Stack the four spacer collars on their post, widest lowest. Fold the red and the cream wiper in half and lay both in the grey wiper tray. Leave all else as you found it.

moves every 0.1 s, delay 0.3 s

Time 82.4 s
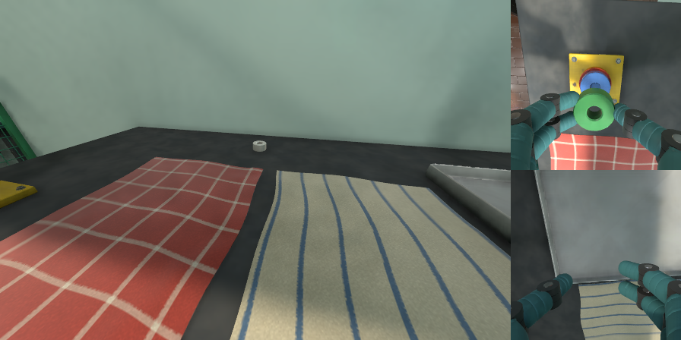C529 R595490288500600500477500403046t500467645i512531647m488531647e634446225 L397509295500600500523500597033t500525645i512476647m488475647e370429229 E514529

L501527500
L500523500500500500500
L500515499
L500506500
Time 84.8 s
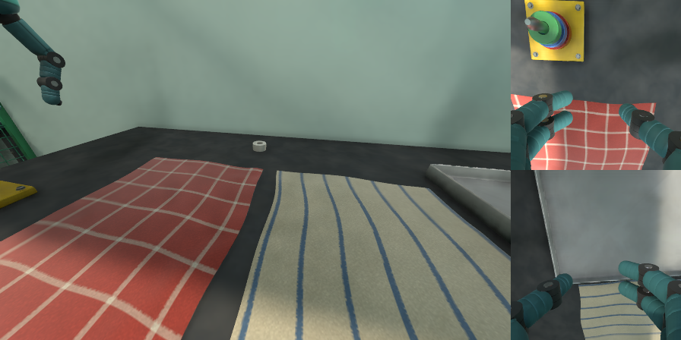C529 R595490288500600500477500403046t500467645i512531647m488531647e634446225 L425506311500600500523500597047t500532645i512468647m488468647e370439262 E514529

L561515531e548523552
L561515531e553522546
L560516531
L560516531
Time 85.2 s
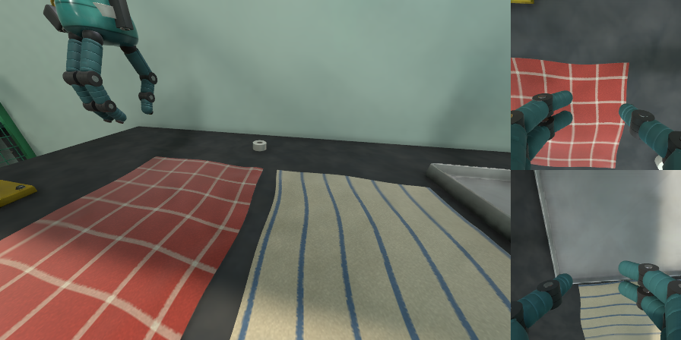C529 R595490288500600500477500403046t500467645i512531647m488531647e634446225 L450512325500600499523501597047t500532645i512468647m488468647e384454291 E514529

L558518530
L553522527
L545523524
L532520518
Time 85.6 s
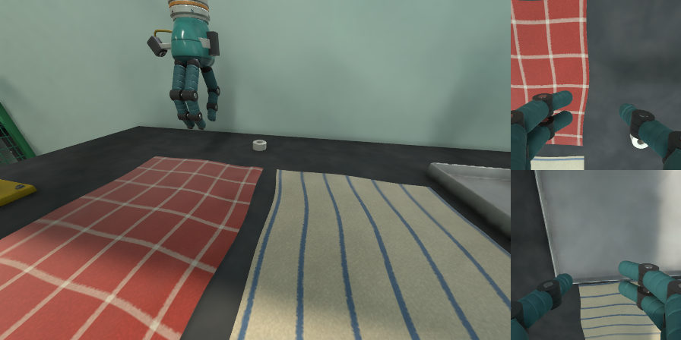C529 R595489288500600500477500403046t500467645i512531647m488531647e634446225 L473517337500600499523501597047t500532645i512468647m488468647e408462309 E514529

L520515511
L509508506
L503503502
hold
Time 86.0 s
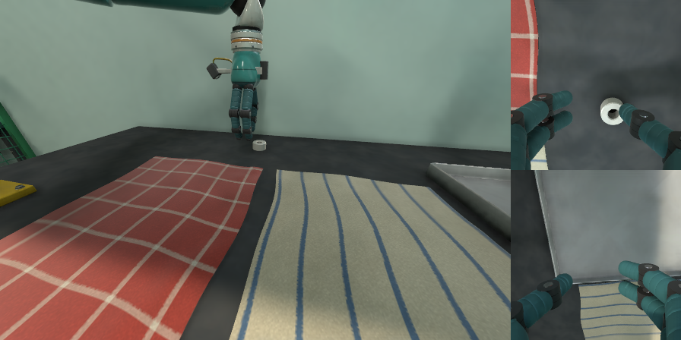C529 R595489288500600500477500403046t500467645i512531647m488531647e634446225 L495527349500600499523501597047t500532645i512468647m488468647e429469315 E514529

hold
L505505505t500499500i500501500m500501500
L510510509t500492499i500507499m500507499
L509514506t500497500i500504500m500504500
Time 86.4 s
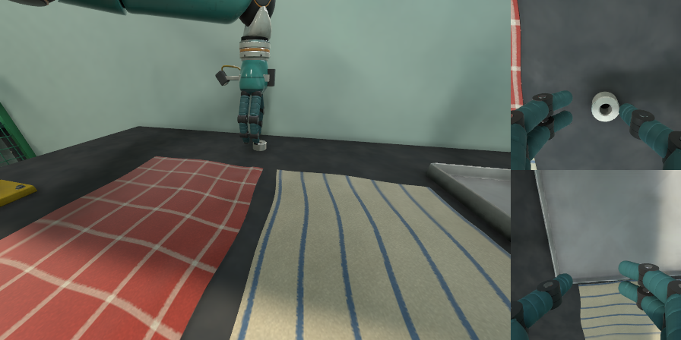C529 R595489288500600500477500403046t500467645i512531647m488531647e634446225 L498529350500600500523500597047t500532645i512468647m488468647e432470316 E514529

L504514503t500493499i500506499m500506499
L500510501t500484496i500513497m500513497
Lt500496499i500503499m500503499
Lt500504501i500497501m500498501
